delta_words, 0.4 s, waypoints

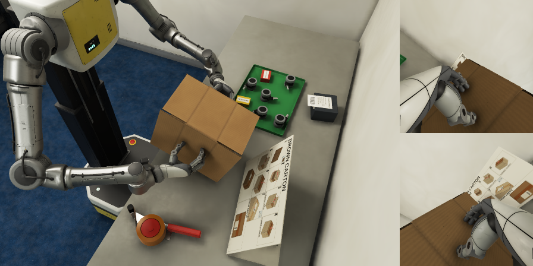R -39 972 652, 44 -1 90, 90 8 -43, 60, tips 12 12 134, 25 88 135, 7 89 135, -11 90 131. L 63 973 867, -43 2 -90, -90 -8 43, 60, tips 12 -13 134, 25 -89 135, 7 -88 135, -11 -89 131. Base. Camera 1992, -1 80 60, 100 1 0

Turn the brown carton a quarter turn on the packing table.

R right 13 up 21 near 5 tipaway 7 ccw 1 tipleft 16 close 1t500502500i500501500m500500500r500500500 L right 4 up 20 near 23 tipaway 7 tipleft 16 open 1t500500500i500500501m500499501r500500500 B500500500
